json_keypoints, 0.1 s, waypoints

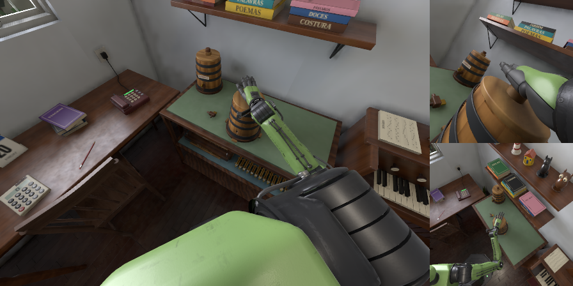R 574 -396 989, 52 -18 -84, 78 -30 55, 30, tips 56 104 74, 27 143 97, 4 153 102, -18 145 97. Base. Camera 109 -28 1485, 50 -22 -84, -41 -91 0
{"arm": {"points": [512.4, -374.4, 1089.1, 555.1, -388.5, 975.2, 593.8, -403.6, 1002.3], "thumb": [55.6, 103.8, 74.4], "index": [26.9, 143.4, 96.6], "middle": [4.1, 153.2, 101.9], "ring": [-17.8, 145.3, 97.3]}, "base": [0.0, 0.0, 0.000]}

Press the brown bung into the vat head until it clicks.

{"arm": {"points": [510.1, -373.7, 1079.4, 549.9, -387.5, 964.3, 589.1, -403.0, 990.4], "thumb": [55.9, 103.6, 73.8], "index": [26.6, 142.6, 97.4], "middle": [4.2, 153.3, 101.8], "ring": [-17.7, 145.2, 97.4]}, "base": [0.3, 0.0, 0.000]}
